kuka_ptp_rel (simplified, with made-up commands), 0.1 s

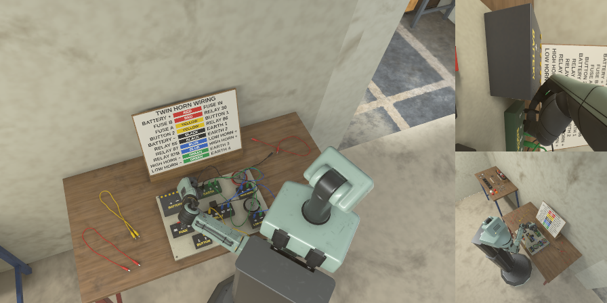R joints -93 6 95 -54 -72 5, 246 508 58, 74 -15 -65, 25 97 6, 0, tips 22 44 129, 25 66 132, 8 54 75, -13 51 67. Torso joints 690. Base. Camera -411 11 1574, 49 26 -83, 51 -86 3

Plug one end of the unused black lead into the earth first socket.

PTP_REL {A1 -0.15, A2 0.09, A3 -0.40, A4 -0.17, A5 0.08, A6 0.37}
